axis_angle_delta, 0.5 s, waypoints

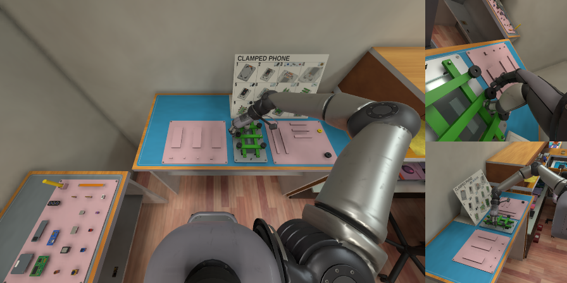R 489 -121 58, 1 -1 -100, -17 98 -1, 30, tips 12 18 105, 20 60 105, 6 61 105, -8 34 55. Base. Head 0 59. Camera 119 -2 602, 51 0 -86, 0 -100 0

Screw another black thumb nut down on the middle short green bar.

position: -0.1 0.1 0.0; rotation: 0.01 0.01 1.00 66.8; gripper: 1.8; thumb: 0.0 0.7 0.0; index: 0.0 -0.6 0.0; middle: 0.0 -0.6 0.0; ring: 0.0 0.0 0.0
